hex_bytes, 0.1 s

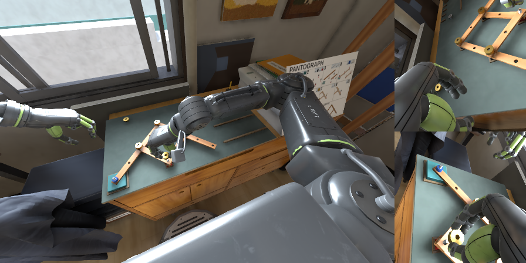R -111 409 226, 0 100 -1, -99 0 15, 18, tips 15 30 125, 24 62 125, 6 64 126, -11 42 56, -22 42 51. L -396 369 269, 0 100 0, -75 0 -66, 36, tips 14 -22 124, 23 -73 126, 6 -72 125, -10 -40 66, -21 -39 60. Base. Head -21 51. Camera 502, 0 78 63, 100 0 0

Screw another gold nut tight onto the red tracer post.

7F880684D7FF7E6801F7C800800800800800800800800800800800800800800800800800800800800800A0F800800800800800800800800800800800800800800800800800800800800
